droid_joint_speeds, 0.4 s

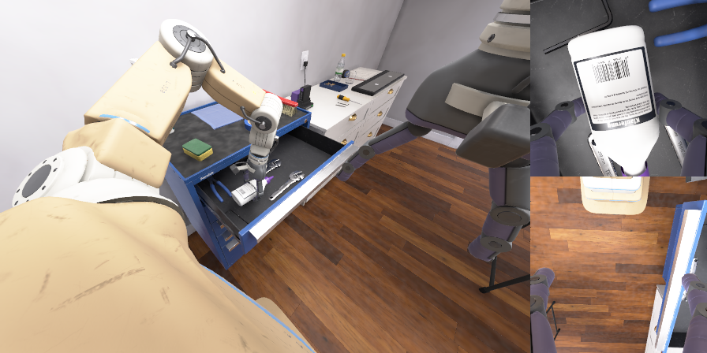R joints 163 -17 -119 77 -38 76 115, 282 39 380, 0 0 -100, 0 100 0, 126, tips 0 -74 146, 0 74 147. L joints -63 139 36 104 -62 15 41, 334 401 52, -17 10 -98, 25 97 6, 55, tips 0 39 146, 0 -33 146. Torso joints 497. Camera 78 62 550, 49 51 -71, 72 -70 0

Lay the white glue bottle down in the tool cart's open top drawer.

[0.00, 0.00, 0.00, 0.00, 0.00, 0.00, 0.00, 0.00, 0.000, 0.000, 0.000, 0.000, 0.000, 0.000, -0.11, 0.15, -0.26, -0.09, 0.35, -0.03, 0.11, 0.68, 0.000, 0.000, 0.000, 0.000, 0.000, 0.000, 0.001]
